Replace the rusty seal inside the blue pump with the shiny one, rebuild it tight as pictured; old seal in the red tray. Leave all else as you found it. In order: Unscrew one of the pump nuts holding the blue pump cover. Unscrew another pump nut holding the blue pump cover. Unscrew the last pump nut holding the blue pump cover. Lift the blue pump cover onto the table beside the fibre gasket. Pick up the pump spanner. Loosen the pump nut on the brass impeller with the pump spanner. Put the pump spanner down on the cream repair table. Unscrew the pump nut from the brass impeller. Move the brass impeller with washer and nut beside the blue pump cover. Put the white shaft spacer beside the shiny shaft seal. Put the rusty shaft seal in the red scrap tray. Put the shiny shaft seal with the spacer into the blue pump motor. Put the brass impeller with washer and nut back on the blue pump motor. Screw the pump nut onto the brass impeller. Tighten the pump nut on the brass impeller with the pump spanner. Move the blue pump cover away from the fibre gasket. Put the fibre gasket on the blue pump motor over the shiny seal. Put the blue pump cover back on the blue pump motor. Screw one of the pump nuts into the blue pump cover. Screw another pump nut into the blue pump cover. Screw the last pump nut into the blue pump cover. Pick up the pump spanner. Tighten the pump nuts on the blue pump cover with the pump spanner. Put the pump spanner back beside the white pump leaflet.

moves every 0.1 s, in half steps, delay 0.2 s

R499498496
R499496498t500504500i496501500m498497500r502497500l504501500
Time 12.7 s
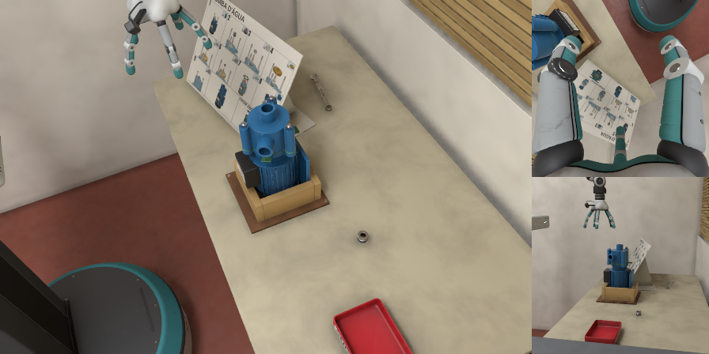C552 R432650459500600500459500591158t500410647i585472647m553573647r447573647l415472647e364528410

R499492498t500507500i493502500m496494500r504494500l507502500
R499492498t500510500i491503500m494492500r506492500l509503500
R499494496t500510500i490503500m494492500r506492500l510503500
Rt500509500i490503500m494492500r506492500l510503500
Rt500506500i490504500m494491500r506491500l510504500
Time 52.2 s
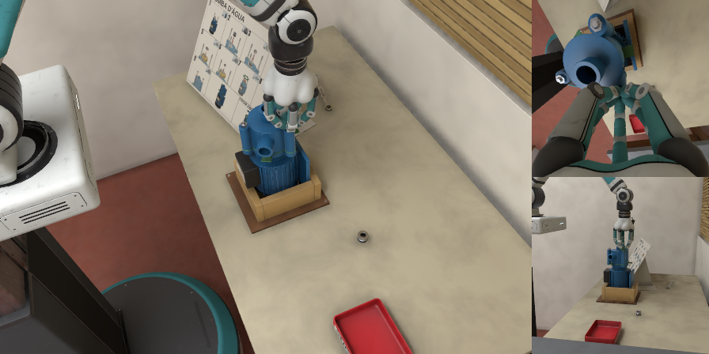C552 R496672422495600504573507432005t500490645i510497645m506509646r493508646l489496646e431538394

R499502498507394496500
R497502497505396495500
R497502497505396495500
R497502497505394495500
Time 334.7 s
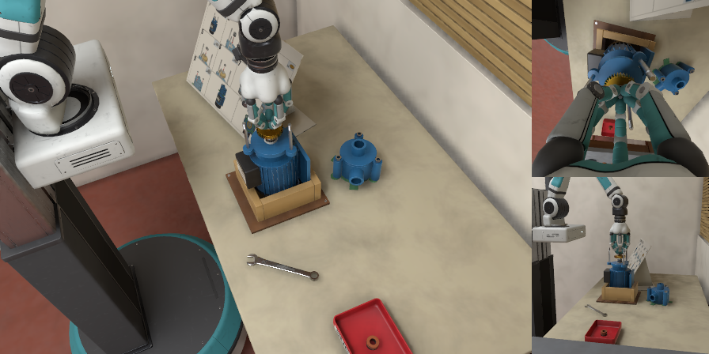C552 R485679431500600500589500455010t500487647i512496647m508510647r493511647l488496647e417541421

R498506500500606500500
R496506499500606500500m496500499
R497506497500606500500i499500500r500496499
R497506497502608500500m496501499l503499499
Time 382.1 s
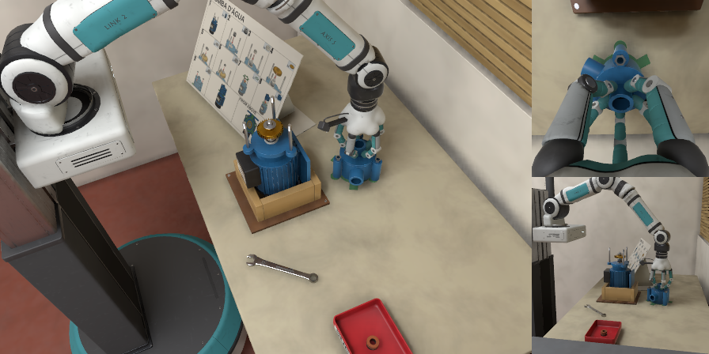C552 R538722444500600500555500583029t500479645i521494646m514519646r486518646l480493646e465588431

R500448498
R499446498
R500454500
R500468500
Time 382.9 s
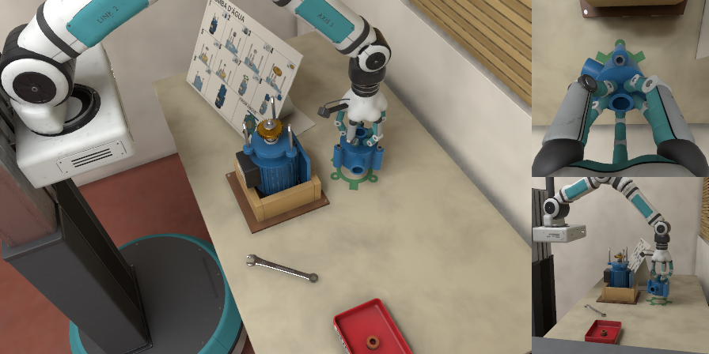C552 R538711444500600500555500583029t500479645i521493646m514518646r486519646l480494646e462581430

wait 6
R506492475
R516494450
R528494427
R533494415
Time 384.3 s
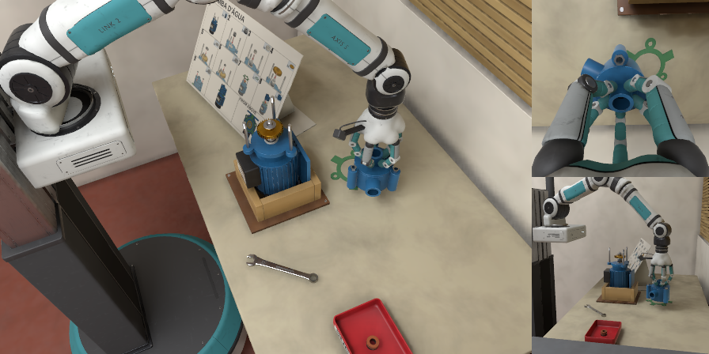C552 R545712426499600500555500583029t500479645i521493646m514518646r487519646l480494646e466586421

R525498434
R517502455
R508514477
R502522492
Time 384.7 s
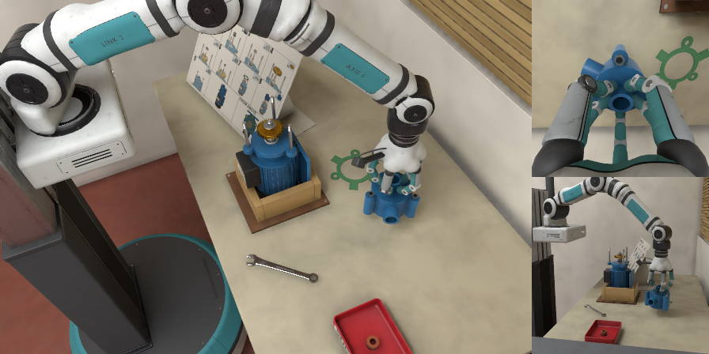C552 R553714408499600500555500583029t500479645i521493646m514518646r487519646l480494646e469593412

R498520501m477473476r523474477l532509477
R498510501
R498502501
R498508501t500518490i473508483m482479483r518479484l525508483
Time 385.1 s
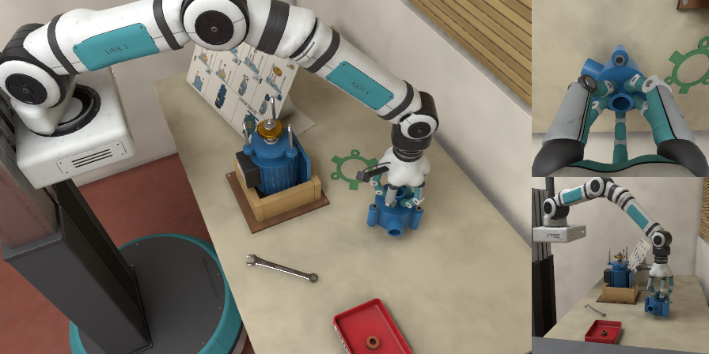C552 R554720405499600500555500583029t500479645i521493646m514518646r487519646l480494646e470599411

Rt500506497i490503496m493492496r507492496l509503496
Rt500499500i500500501m500500501r500501500l499500500
Ri501500500m500501500
Rt500500499i500500499m500501499r500501499
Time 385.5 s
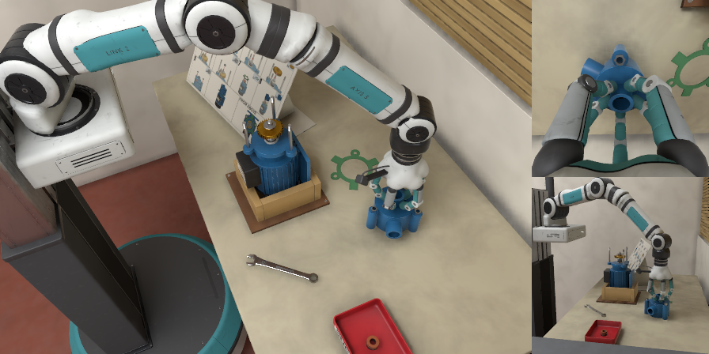C552 R554722405500600500555500583030t500478646i522493646m514519646r486519646l479493646e471601411

Rt500500499i500500499r500500499l500500499
Rt500498499i502499499m501502499r499502499l498499499
Rt500493500i506498499m504506500r496506500l492498500
Rt500490500i509497499m505507500r495507500l490497500
Rt500493501i506498501m503505501r496505501l493498501
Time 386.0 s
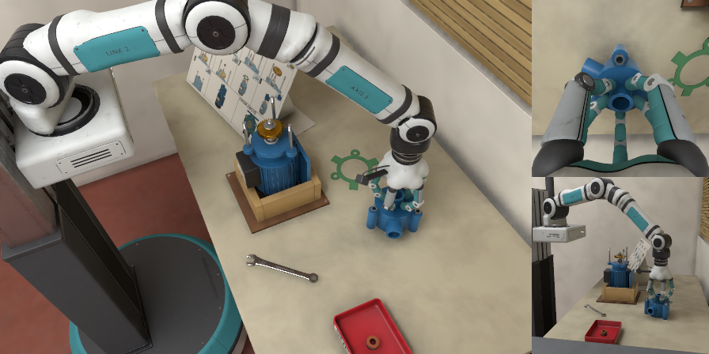C552 R554723405500600500555500583035t500475645i525492646m516521646r485521646l477492646e471601411

Rt500497501i503499501
Rt500500501
R498498500
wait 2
R498472500t500499500i501500500m501501500r499501500l499500500
R498448500
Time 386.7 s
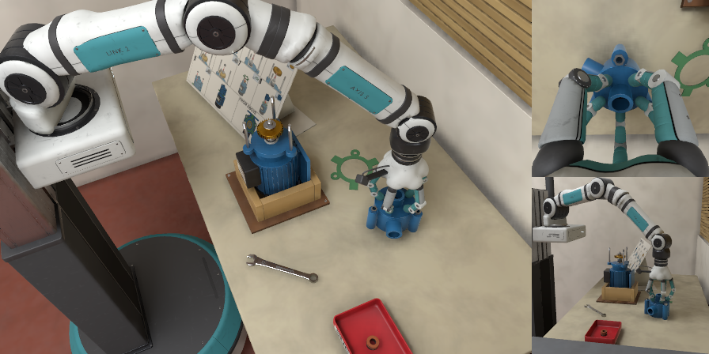C552 R554723405500600500555500583050t500467647i531490647m520527647r480527647l468490647e471601411

R498434500
R496442501t500499500
R498462500
hold
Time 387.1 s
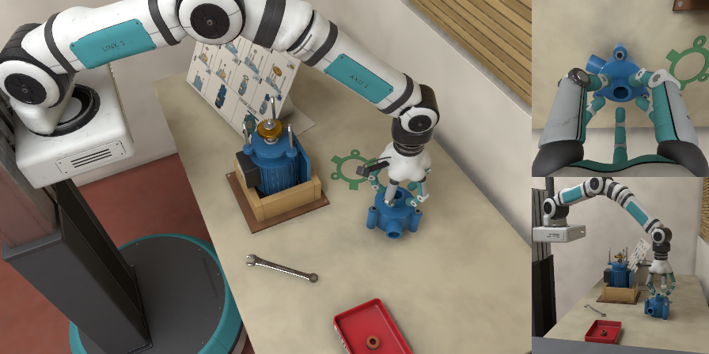C552 R554714405500600500555500583052t500466647i532490647m520528647r480528647l468490647e469595411

hold
hold
Ri501500500l499499500
Rt500492502i512496503m504506502r496506502l488496503
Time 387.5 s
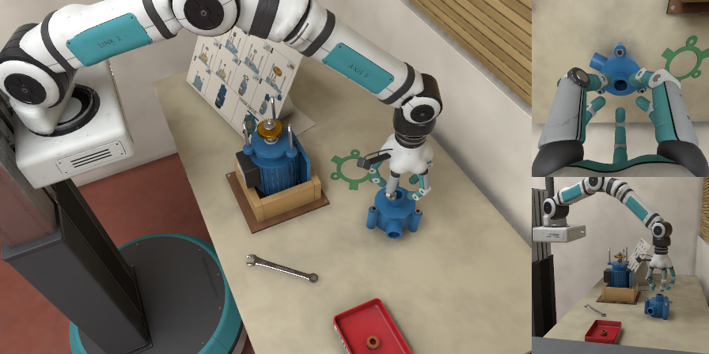C552 R554710405500600500555500583053t500466647i532490647m520528647r480528647l468490647e468592411

Rt500478505i537488504m515521505r485521505l463488504
Rt500459503i560480495m524534503r477532503l440480495
Rt500457499i565479482m525535499r472538498l435479482
Rt500467495i547485479m520527495l453485479
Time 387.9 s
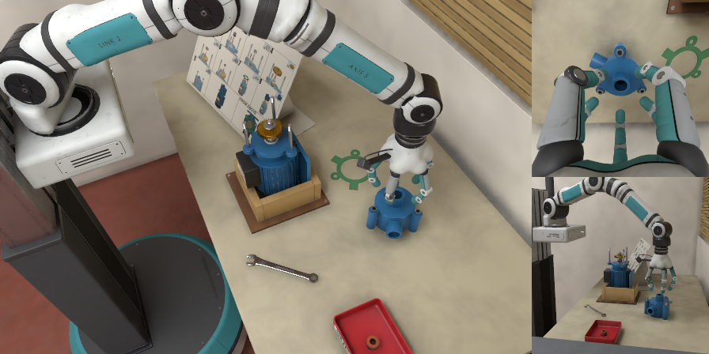C552 R554710405500600500555500583081t500451651i554483652m529539651r471539651l446483651e468592411

Rt500482495r489516495
Ri510497492l490497492
Rt500497499
Ri502499498l498499498
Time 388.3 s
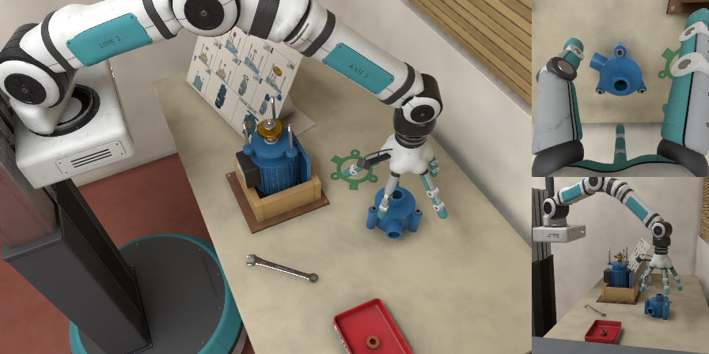C552 R554710405500600500555500583158t500411647i610464632m552571648r448572647l390464632e468592411

hold
R497498505t500505500m499499499r501498500
R492498525500494500500t500509500m497496499r503495500
R483498551500488500500t500511500m495494500r505493500
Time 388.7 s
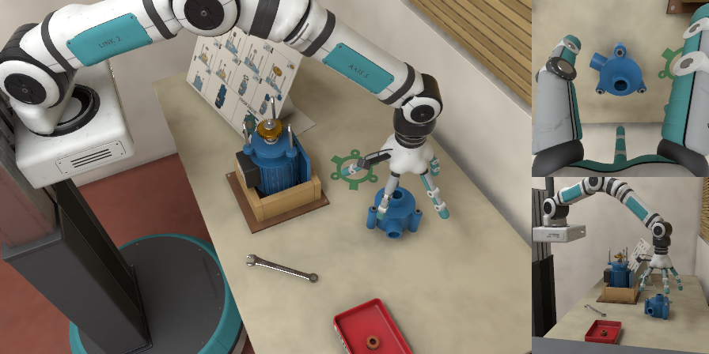C552 R554710405500600500555500583158t500410646i612464630m553572647r447573646l388463630e468592411

R474500582500482498500t500511500m494493500r506492500
R468506603500476498500t500508500m494492500r506491500
R466520613500474500500t500506500m494491500r506491500
R464536613500474500500t500504500m494491500r506491500
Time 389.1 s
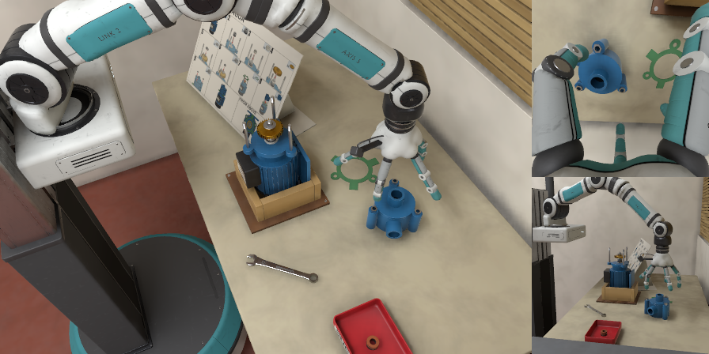C552 R550710418500600500546500589141t500423647i613463629m547565647r454564647l387463629e467589416

R468552605500474500500t500505500m494491500r507491500
R470562598502476500500t500506500m493491500r507491500
R473562584502480500500t500507500m493491500r507491500
R477554567502482500500t500507500m493490500r507490500
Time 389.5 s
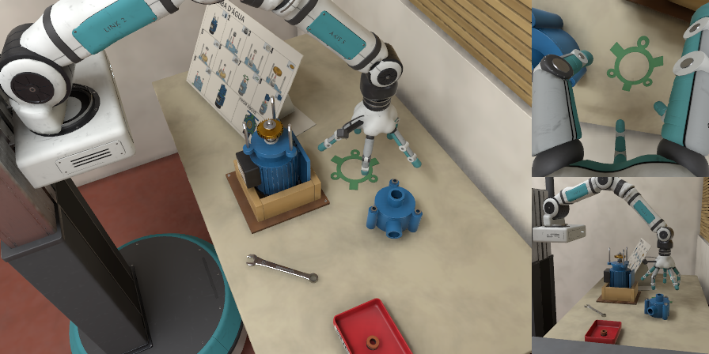C552 R543719442500600499528501596119t500430647i613463629m539554647r461553647l387463629e466589428

R485538546500488498500t500508500m493490500r507490500
R491524529500494498500t500508500m493490500r507490500
R494512517502496500500t500508500m493491499r507490498
R496506509t500508500m493491495r507490494
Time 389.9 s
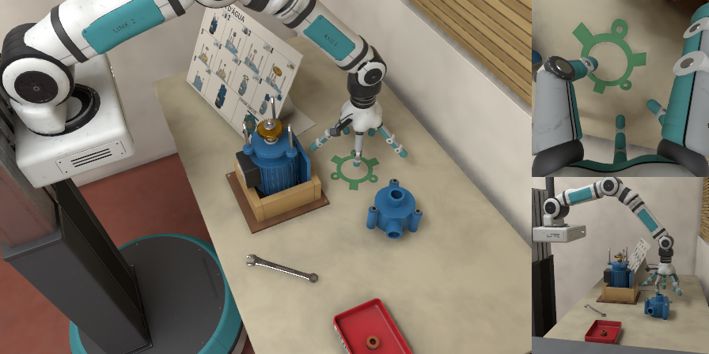C552 R539730455500600500517500598095t500439647i613463629m531543647r469542647l387463629e467596437

Rt500509500m493490491r507491490
R498500500t500510500m494491489r506491488
Rt500511497m494492491r506492492
R499498498t500511492m498497494r503496495
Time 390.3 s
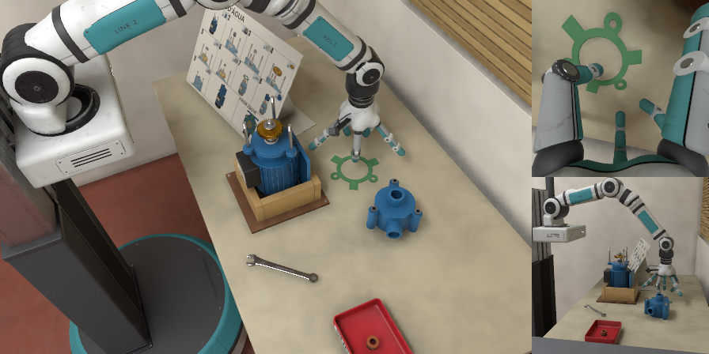C552 R539732457500600500516500599068t500449647i613463629m522531640r478530639l387463629e467598438

Rt500511489m498497497r502497498
Rt500511489m498498499
Rt500508495m500500499
Rt500503501i499500501m498497498r503496498l501500501
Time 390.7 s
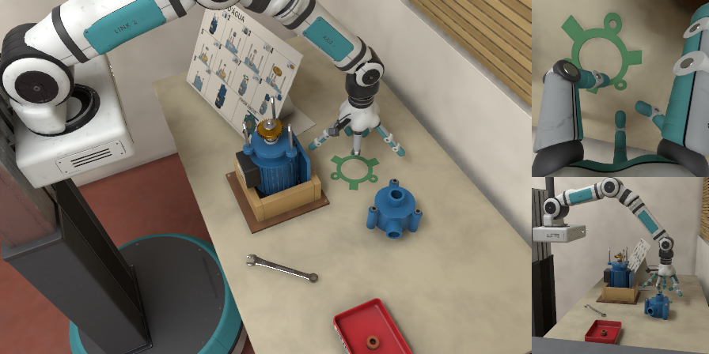C552 R538732457500600500516500599049t500464638i613463629m518525633r482524632l387463629e468598438

Rt500497502i500500499m499499500r501500500l500500499
Rt500500498r500500501
Rt500501497i501500499r500500501l499500499
Rt500508494i500500499m496495497r503495497l500501500
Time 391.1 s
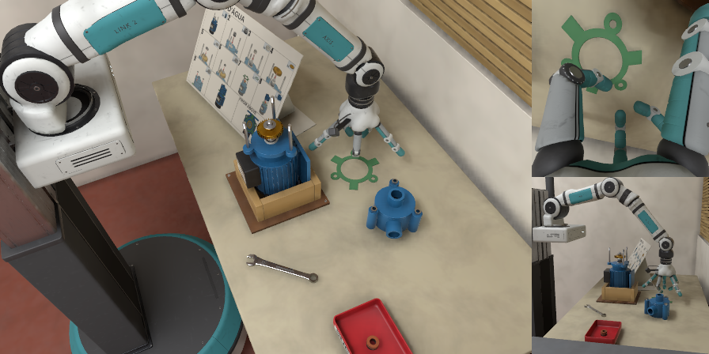C552 R538732457500600500516500599043t500467636i611464631m517523632r484522632l389464631e468598438

Rt500501499i503499497m501500500r499501500l497499497
Rt500501499m499499499r500500499
Rt500499502i502499498m502502502r498503502l498499498
Rt500500501i502499498l497499498
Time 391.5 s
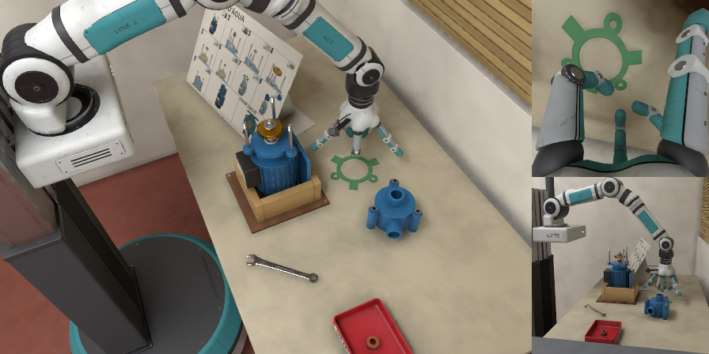C552 R538732457500600500516500599038t500471632i609465633m516521631r485521631l391465633e468598438

Ri503499498
Ri504499496l496499496
hold
R499504498
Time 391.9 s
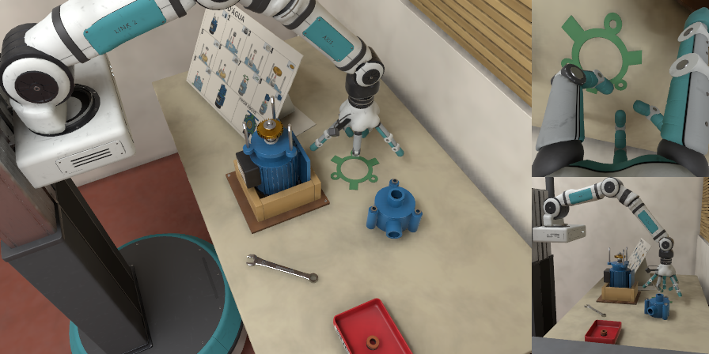C552 R538732457500600500516500599041t500471633i610464632m517523633r483523633l390464631e468598438

R499520498
R499536496499498498500
R497544495
R499538498500500500500
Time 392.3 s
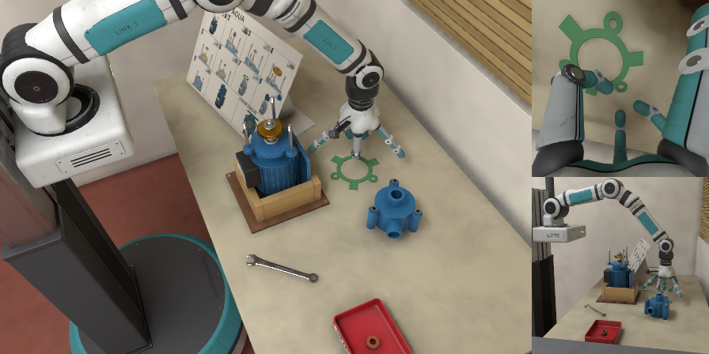C552 R539735457500600500516500599041t500471633i612463629m517523633r483523633l387464629e468599438

R499526498
R499516498
R498508500
R498506500
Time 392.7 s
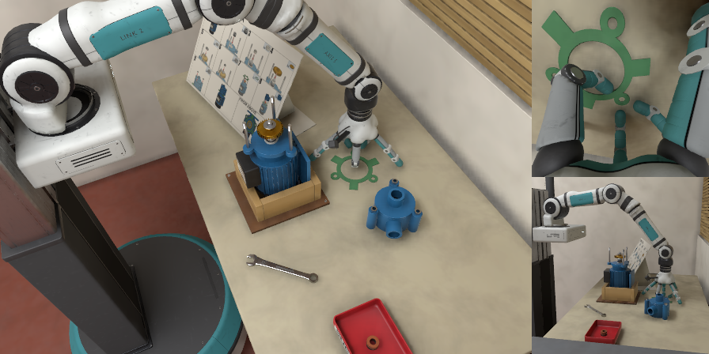C552 R538742457500600500515500599041t500471633i613463629m517523633r483523633l387464629e469606438

hold
Rm500501500
hold
hold
Rr499501500
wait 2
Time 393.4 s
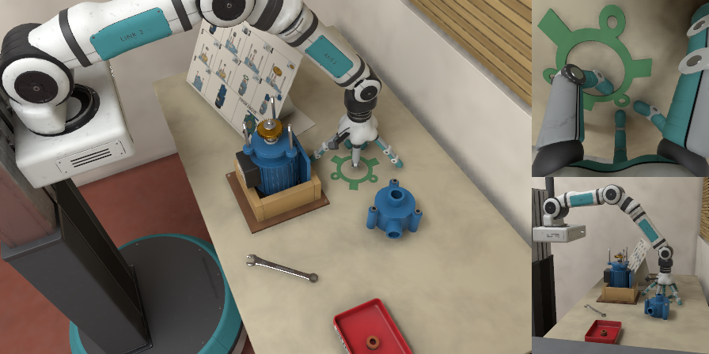C552 R539743457500600500515500599041t500471632i613463629m517523632r483523632l387464629e470607439

Rt500503500m499499500r501498500
Rt500505500m497497500r503497500
hold
Rt500504501m497497501r503497501
Rt500504501m498497501r502496501
Rm498496501r502496501
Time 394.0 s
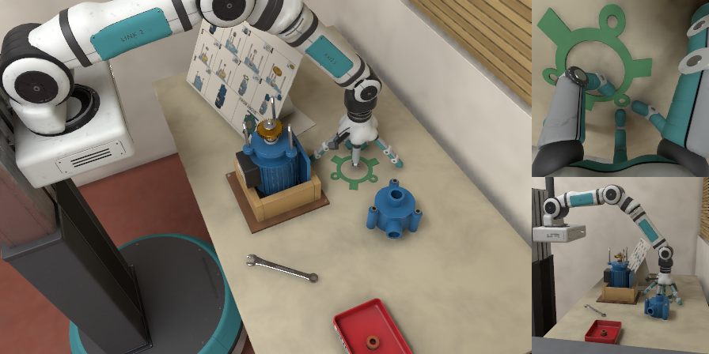C552 R539743457500600500515500599034t500476632i613463629m515521632r485521632l387464629e470607439

Rt500504500m497496500r503496500
Rt500504500m497496500r503496500
Rt500499500m500499500r503496500
Rt500501498i499500501m499498498r501499498l501500501
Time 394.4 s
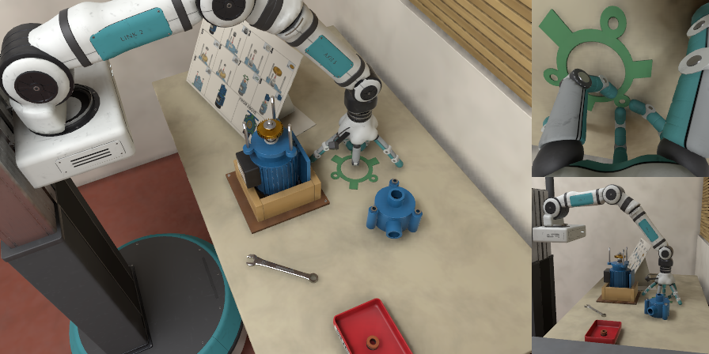C552 R539743457500600500515500599026t500479633i613463629m513517633r488517633l387464629e470607439

Rt500503497i496501504m498497497r502497497l505501505
Ri494502505r501498498l506502505
Ri494502505r501498499l506502505
Ri494502505l506502505
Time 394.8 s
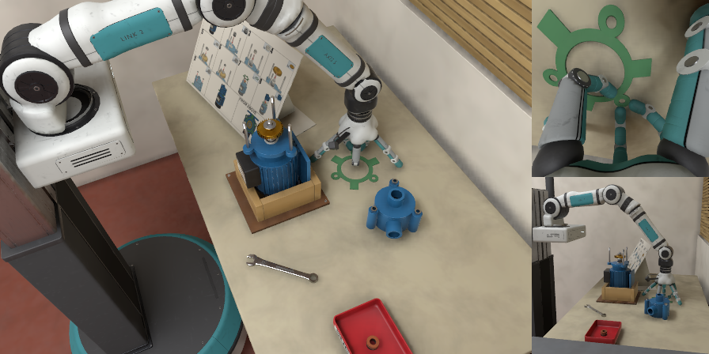C552 R539743457500600500515500599025t500479632i611464631m513517632r488516632l389464631e470607439

Ri494502505l506502505
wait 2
R497494497i494502505l506502505
R496486499
R498474500i494502505
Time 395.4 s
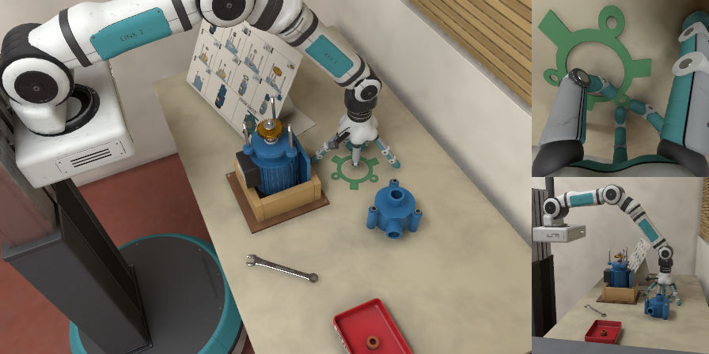C552 R539743457500600499515500599025t500479633i607465634m513517632r488516632l394466635e470607439

R500464500i498501501l501500501
R499458498
R497462497
R499472498
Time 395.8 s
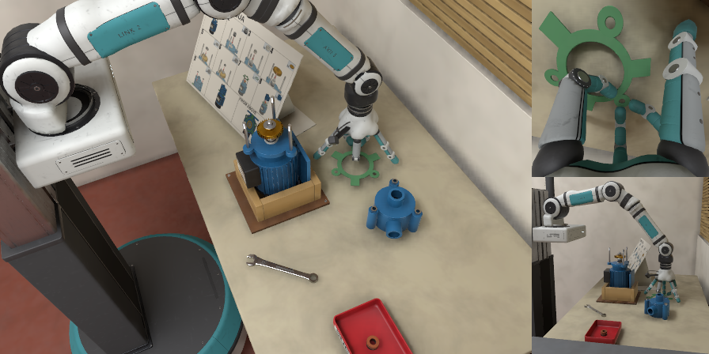C552 R538737457500600500515500599025t500479633i600468640m513517632r488516632l399467639e469603438

R498484500
R500492500
hold
hold
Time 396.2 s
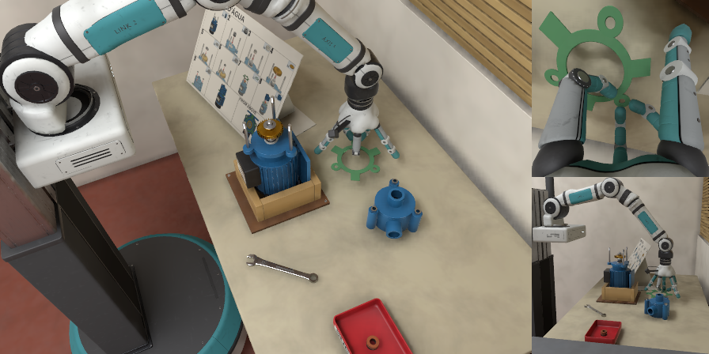C552 R538733457500600500515500599025t500479633i597469642m513517632r488516632l399467639e468598438

R499498498
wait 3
R492472498
R484446496
R481424493
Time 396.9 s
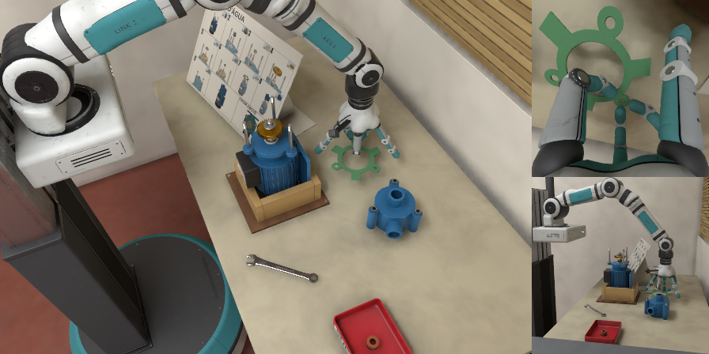C552 R538732457500600500515500599025t500479633i597469642m513517632r488516632l399467639e468598438

R477418492
R477412492
R477412494
R477412494
